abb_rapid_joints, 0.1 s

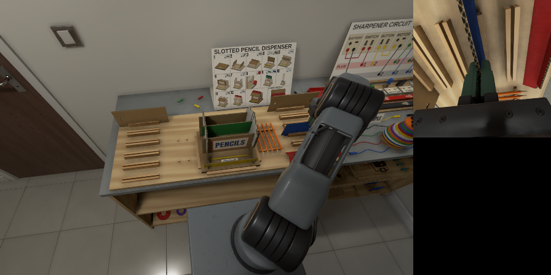R joints 43 54 71 0 55 47, 478 -388 105, 0 0 -100, -100 1 0, 3. Torso joints 586. Base. Head -8 55. Camera 11 156 753, 57 -8 -82, -14 -99 0
MoveAbsJ [42.8,53.7,71.2,0.0,55.1,47.5], vmax, fine, tool0;
g_MoveTo 3.0;
Set_torso [585.6];
Set_base [0.0,0.0,0.0];
Set_head [-8.1,54.9];

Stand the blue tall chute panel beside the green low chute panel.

MoveAbsJ [42.9,53.6,71.2,0.1,55.2,47.5], vmax, fine, tool0;
g_MoveTo 0.0;
Set_base [0.2,0.0,0.0];
